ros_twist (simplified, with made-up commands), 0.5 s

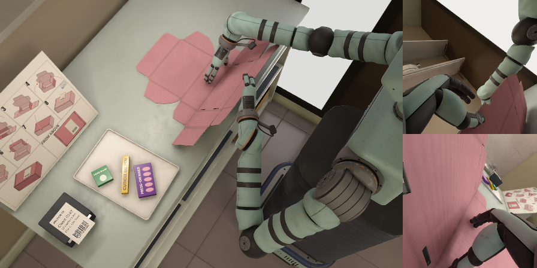R 575 -68 833, 3 3 -100, 6 100 4, 81, tips 13 -11 103, 18 89 104, 3 90 105. L 416 15 1016, 47 -64 -61, -40 46 -79, 30, tips 13 -17 105, 18 -60 105, 4 -60 105. Base. Camera 171 651 2162, 21 -33 -92, -81 -58 2

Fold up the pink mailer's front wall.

right_twist: {linear: {x: 0.000, y: 0.000, z: 0.000}, angular: {x: 0.00, y: 0.00, z: 0.00}}
right_gripper: {position: 0.073}
right_thumb: {thumb_x: -0.001, thumb_y: 0.002, thumb_z: 0.000}
right_index: {index_x: 0.000, index_y: 0.000, index_z: 0.000}
right_middle: {middle_x: 0.000, middle_y: 0.000, middle_z: 0.000}
left_twist: {linear: {x: -0.037, y: -0.001, z: -0.031}, angular: {x: 0.00, y: 0.00, z: 0.00}}
left_gripper: {position: 0.027}
left_thumb: {thumb_x: 0.000, thumb_y: 0.000, thumb_z: 0.000}
left_index: {index_x: 0.000, index_y: 0.000, index_z: 0.000}
left_middle: {middle_x: 0.000, middle_y: 0.000, middle_z: 0.000}
cmd_vel: {linear: {x: 0.000, y: 0.000}, angular: {z: 0.000}}
